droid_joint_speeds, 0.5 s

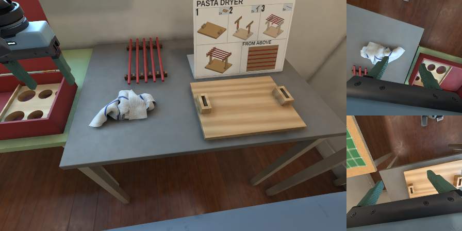R joints 42 101 2 112 106 -100 22, 371 -491 261, 0 0 -100, 0 100 0, 110. L joints 121 42 -75 95 94 -106 56, 531 234 238, 0 -1 -100, -4 100 -1, 76. Torso joints 386. Base. Head -8 53. Camera 195 -10 500, 60 -8 -80, -14 -99 0

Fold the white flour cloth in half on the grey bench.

[0.00, -0.01, -0.01, 0.00, -0.01, 0.00, 0.00, 0.00, -0.26, -0.27, -0.27, -0.12, -0.23, 0.47, 0.34, 0.64, 0.004, 0.000, 0.000, 0.000, 0.00, 0.00]
